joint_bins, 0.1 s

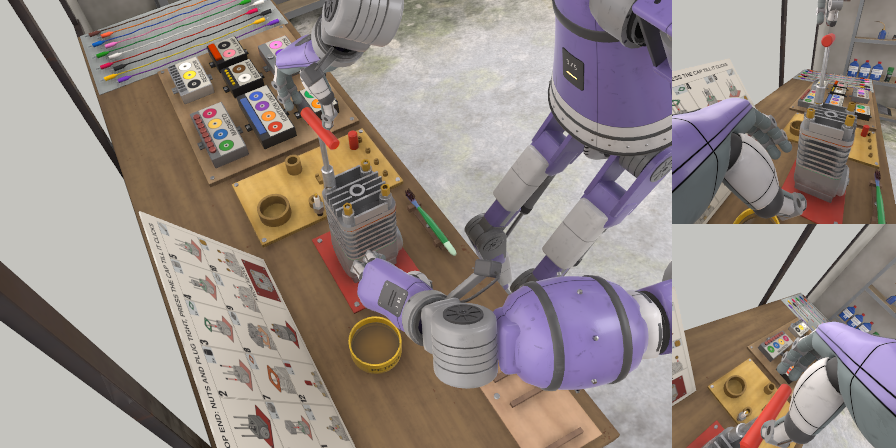R joints 147 4 -116 82 103 -104 135, 506 -38 367, 1 -3 -100, 34 -94 3, 56, tips 15 12 124, 24 82 125, 6 83 125, -10 40 66. L joints 77 54 -54 81 123 -71 -27, 487 179 214, -40 -48 -78, -64 76 -14, 49, tips 15 -15 124, 24 -78 126, 6 -79 125, -10 -41 66. Torso joints 466. Base. Camera 678 537 891, -18 -57 -80, -89 43 -11

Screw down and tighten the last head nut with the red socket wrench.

130 136 131 144 118 138 115 147 128 128 128 128 128 128 128 128 128 128 128 128 128 128 128 129 128 128 128 130 128 128 128 128 128 128 128 128 128 128 128 128 128 128 128 128
